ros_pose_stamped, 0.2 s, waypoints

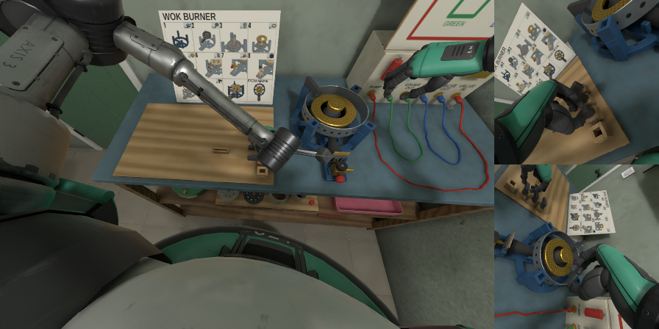R 536 -258 223, 34 -3 -94, 23 97 6, 19, tips 15 30 124, 24 64 125, 6 64 125, -10 40 66, -21 39 60. L 374 43 79, 1 16 -99, -98 -17 -3, 14, tips 15 -32 125, 24 -61 126, 7 -61 125, -10 -40 66, -21 -39 60. Base. Head 14 57. Camera 104 17 513, 45 13 -88, 24 -97 -2
right_pose: {position: {x: 0.5361, y: -0.2578, z: 0.2228}, orientation: {x: 0.120, y: 0.977, z: 0.007, w: 0.175}}
right_gripper: {position: 0.0194}
right_thumb: {thumb_x: 0.0150, thumb_y: 0.0295, thumb_z: 0.1245}
right_index: {index_x: 0.0238, index_y: 0.0640, index_z: 0.1254}
right_middle: {middle_x: 0.0062, middle_y: 0.0639, middle_z: 0.1255}
right_ring: {ring_x: -0.0098, ring_y: 0.0404, ring_z: 0.0659}
right_little: {little_x: -0.0209, little_y: 0.0391, little_z: 0.0597}
left_pose: {position: {x: 0.3736, y: 0.0431, z: 0.0794}, orientation: {x: -0.764, y: 0.640, z: 0.051, w: 0.065}}
left_gripper: {position: 0.0141}
left_thumb: {thumb_x: 0.0149, thumb_y: -0.0320, thumb_z: 0.1246}
left_index: {index_x: 0.0241, index_y: -0.0609, index_z: 0.1258}
left_middle: {middle_x: 0.0065, middle_y: -0.0613, middle_z: 0.1253}
left_ring: {ring_x: -0.0099, ring_y: -0.0402, ring_z: 0.0660}
left_little: {little_x: -0.0210, little_y: -0.0394, little_z: 0.0595}
base: {forward: 0.0000, left: 0.0000, turn_left: 0.000}
head: {pan: 0.248, tilt: 0.998}

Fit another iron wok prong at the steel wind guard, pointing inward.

right_pose: {position: {x: 0.5368, y: -0.2580, z: 0.2219}, orientation: {x: 0.117, y: 0.977, z: 0.008, w: 0.177}}
right_gripper: {position: 0.0197}
right_thumb: {thumb_x: 0.0151, thumb_y: 0.0291, thumb_z: 0.1248}
right_index: {index_x: 0.0238, index_y: 0.0639, index_z: 0.1255}
right_middle: {middle_x: 0.0063, middle_y: 0.0640, middle_z: 0.1255}
right_ring: {ring_x: -0.0099, ring_y: 0.0393, ring_z: 0.0648}
right_little: {little_x: -0.0206, little_y: 0.0391, little_z: 0.0598}
left_pose: {position: {x: 0.3738, y: 0.0430, z: 0.0611}, orientation: {x: -0.761, y: 0.644, z: 0.050, w: 0.065}}
left_gripper: {position: 0.0000}
left_thumb: {thumb_x: 0.0149, thumb_y: -0.0380, thumb_z: 0.1246}
left_index: {index_x: 0.0241, index_y: -0.0549, index_z: 0.1258}
left_middle: {middle_x: 0.0066, middle_y: -0.0580, middle_z: 0.1245}
left_ring: {ring_x: -0.0100, ring_y: -0.0400, ring_z: 0.0651}
left_little: {little_x: -0.0207, little_y: -0.0394, little_z: 0.0596}
base: {forward: -0.0001, left: 0.0005, turn_left: 0.000}
